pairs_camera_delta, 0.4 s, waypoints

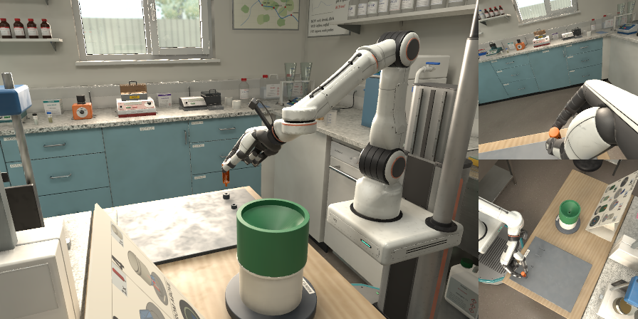R -37 16 1042, -70 68 24, 2 -32 95, 5, tips 22 46 177, 22 83 178, 9 61 94, -14 58 84, -30 58 75. Camera 469, -1 -95 -32

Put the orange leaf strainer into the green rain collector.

position x=+0 y=-6 z=-1 rotation rx=+0.0 ry=+0.0 rz=+0.1 grip=-5 thumb thumb_x=+2 thumb_y=+16 thumb_z=-5 index index_x=+3 index_y=-15 index_z=-6 middle middle_x=+0 middle_y=+1 middle_z=-4 ring ring_x=-1 ring_y=+2 ring_z=-3 little little_x=+0 little_y=+1 little_z=-3
